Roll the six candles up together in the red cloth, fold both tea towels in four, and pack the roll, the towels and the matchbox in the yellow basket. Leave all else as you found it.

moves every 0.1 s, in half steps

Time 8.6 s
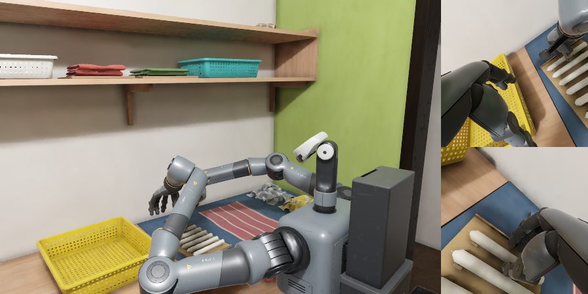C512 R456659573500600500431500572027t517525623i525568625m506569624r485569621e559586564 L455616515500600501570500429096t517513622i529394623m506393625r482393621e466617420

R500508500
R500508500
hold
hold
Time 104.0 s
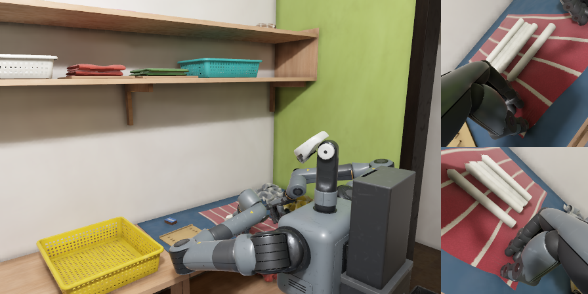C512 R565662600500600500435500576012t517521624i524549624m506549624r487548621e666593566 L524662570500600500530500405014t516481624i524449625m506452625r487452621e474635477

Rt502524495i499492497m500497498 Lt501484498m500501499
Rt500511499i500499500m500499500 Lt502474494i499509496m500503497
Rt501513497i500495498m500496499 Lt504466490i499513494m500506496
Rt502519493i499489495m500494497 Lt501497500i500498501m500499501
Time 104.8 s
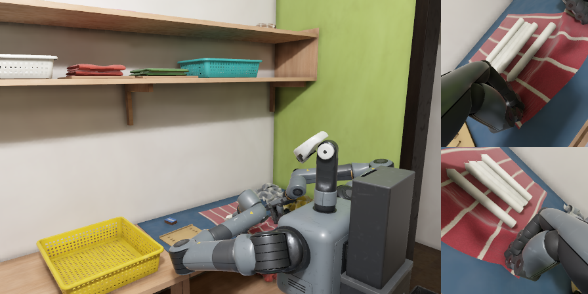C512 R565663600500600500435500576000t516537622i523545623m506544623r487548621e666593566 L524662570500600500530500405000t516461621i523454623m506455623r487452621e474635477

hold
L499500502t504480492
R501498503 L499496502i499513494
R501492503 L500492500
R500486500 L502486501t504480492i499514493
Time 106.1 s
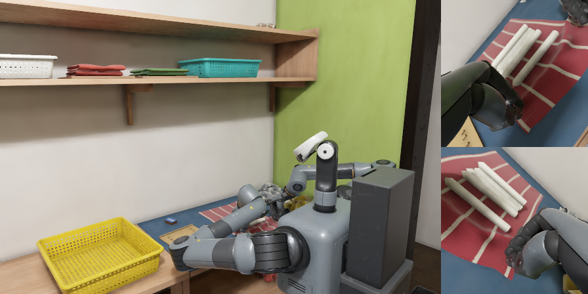C512 R565657600500600500435500576000t516539621i524549623m506548623r487551621e667594565 L524657570500600500530500405000t516460622i524450624m506451624r487449621e474633478

Li500499500
R500502500t500495501i500503501m500504501r500502500 L500502500t500504501i500497501m500497501r500497500
R499502502t500491501i501511502m500512502r499509500 L498502499500498500500t500510501i501489502m500489501r499489500
R498504504t500486501i502517501m500519501r498520501 L498504499498496499500t500516501i502483501m500481501r499484500
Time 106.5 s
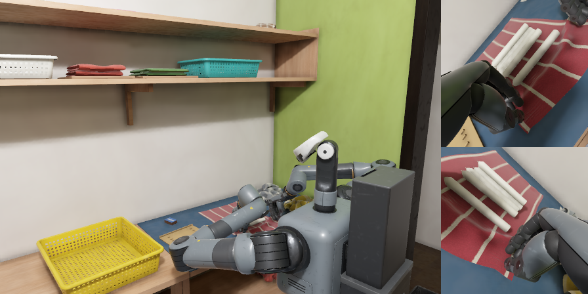C512 R565658600500600500435500576010t516531623i524557625m506557625r487557621e667594565 L524657570500600500531500405009t516468623i524443625m506443625r486442621e474633478

R498506504t500486501i502519500m500520500r499516500 L497506501498496499500t500516500i502482500m500480500r498483500
R498506504498500499500i501514500r499509499 L497506501498494499500i501486499r499490500
R498504504i501508500r499506499 L498506499500494500500t501504500r499492500
R498504504t501499500 L498506499499494502500
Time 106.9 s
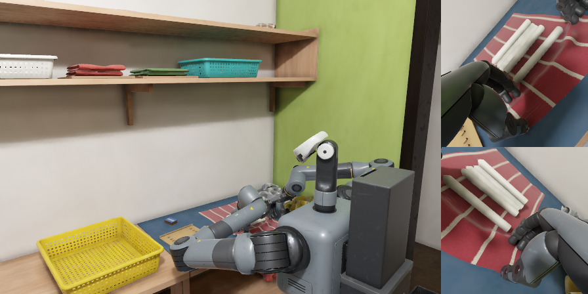C512 R564659601501600499435501576038t516519624i526574625m506573625r485572621e666593566 L523659570500600499535499406038t516481623i526426625m506426625r485427621e475634479

R500506504 L497508501497494501500
R499506506498500499500 L497506501498496499500
R497506505 L497506501498496499500
R498506504 L496506500500494500500
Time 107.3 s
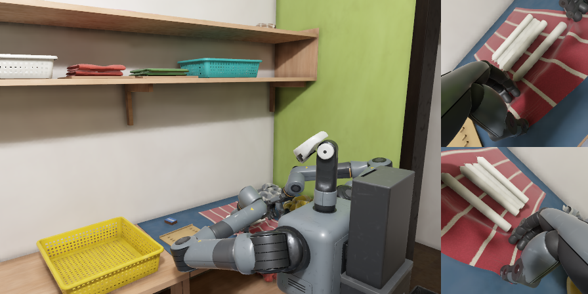C512 R564660602501600498435502576038t517519623i526574625m506574625r485574621e665592567 L523660570501600498538497408038t517481623i526426625m506426625r485426621e475634479

R499504502 L498504499500496500500
R499502502 L501502498
hold
hold
L498500499
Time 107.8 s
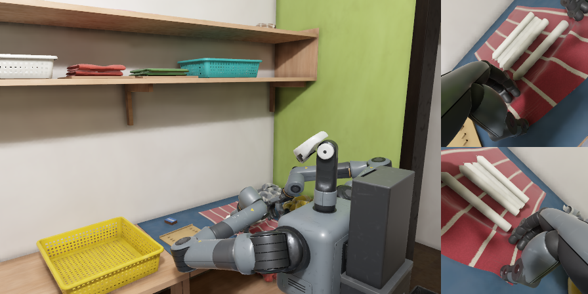C512 R564661603501600498435502576038t517519623i526574625m506574625r485574621e664592567 L523661570501600498539498408038t517481623i526426625m506426625r485426621e475634479

hold
L500500500
hold
R500502500 L500502500
R501504498498498499500 L500504500
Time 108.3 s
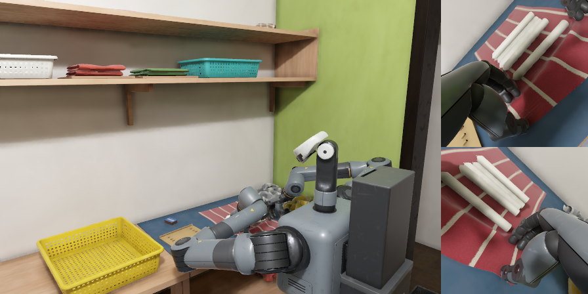C512 R564661603501600498435502576038t517519623i526574625m506574625r485574621e664592567 L523661570501600498539498408038t517481623i526426625m506426625r485426621e475634479

R501506498 L500506500500498500500
R500508500 L500506500
R500506500 L501504498
hold
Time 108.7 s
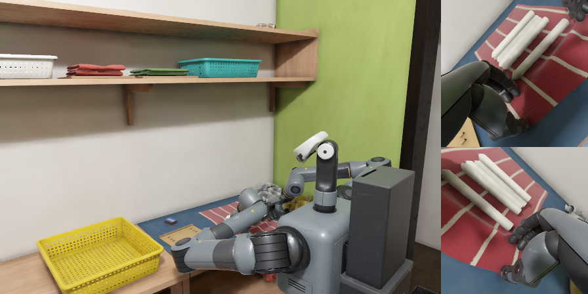C512 R564662602501600498435503576038t517519623i526574625m506574624r485574621e664591568 L523662570501600498540498408039t517481623i526426625m506426625r485426621e476635479

hold
Rm500501500
hold
R500504500 L500504500
L500506500
R500506500i500499499 Li500501500
L500506500
R500506500i500499500
Rm500501501 L500508500
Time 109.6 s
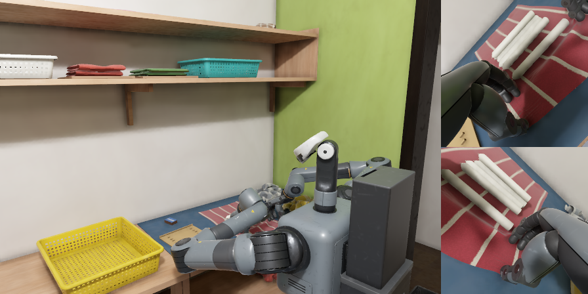C512 R564662602501600498435502576038t517519623i526574624m506574624r485574621e664591568 L523662570500600498540498408039t517481623i526426625m506426625r485426621e476635479

R501508498
hold
hold
R500508500
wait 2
Rm500502501
R501508498500500500500 L500508500500500500500i500501501
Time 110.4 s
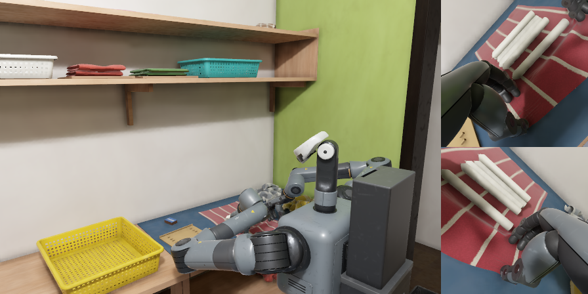C512 R564662602501600499435501576038t517519623i526574624m506573624r485574621e664591568 L523662570500600499540499408038t517481623i526426625m506426625r485426621e476635479

R501508498502500501500
hold
Rm500502501 L500510500
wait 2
Rt500499500 Li500501500
Ri500501500 Li500500499
hold
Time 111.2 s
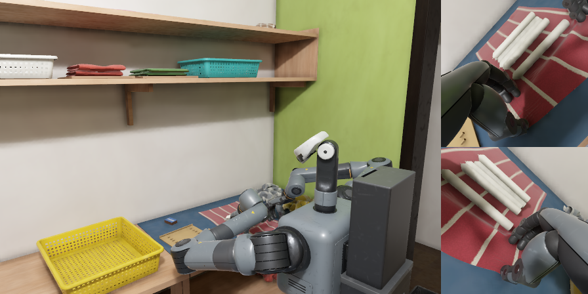C512 R564662602500600500435500576038t517520623i526574625m506574625r485574621e664592567 L523662570500600500540500408038t517481623i526426625m506426625r485426621e475635479

hold
Rt499499501 Li500501500
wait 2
L500510500500500500500
hold
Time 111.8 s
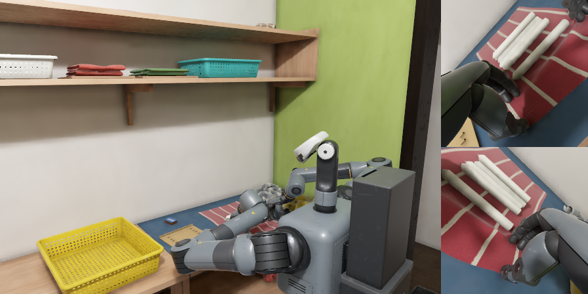C512 R564662602500600500435501576037t517520624i526574625m506574625r485574621e664592567 L523662570499600501540501408038t517481623i526426625m506426625r485426621e475635479

hold
Rt500498500
hold
hold
Lt500499501
Rt500498500
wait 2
Rt500504500i500495500m500495500r500495500 Lt500494500i500504500m500506500r501506500
Ri499490500r501490500 L500508500m500510500
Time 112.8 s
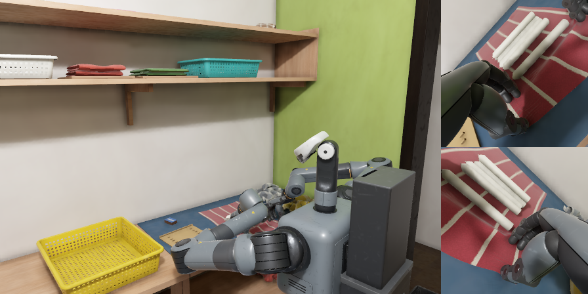C512 R564662602500600500435500576037t517520624i526573625m506574625r485573621e664592567 L523662570500600500540500408036t517480624i526428625m506426625r485427621e475635479

Rt500505500i500495500m500495500r500495500 Li500504500m500506499r501506500
R500510500t500506500i500495500m500500499r500495500 L499510502t500493499i500504500m500499499r500506500
Rt501506499m500498499r500497500 Lt500493499i500504500
R501508503t502516496i499492498m500495499 Lt501496499i500502500m500499500
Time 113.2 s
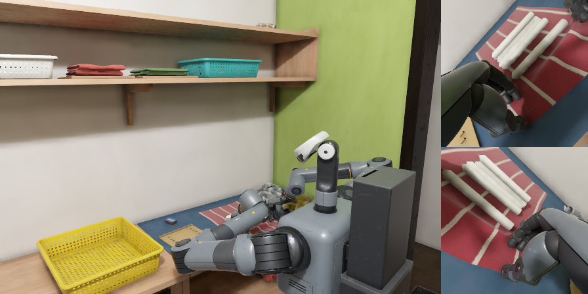C512 R564662602500600500435500576031t516522624i525567625m506572624r486565621e664592567 L523662570500600500540500408029t516476624i525433625m506428624r486435621e475635479

Rt503525493i499486496m500492498r500498500 Lt501489498i500503499m500505500
R501510503t502523492i499485495m500492498r500498500 Lt502480494i499508497m500508498
Rt501515495i499489496m500494498r500497500 Lt503471491i499512496m500509498r500501500
Ri500494498m500494499r500497500 L496506503i499510497m500507498r500502500
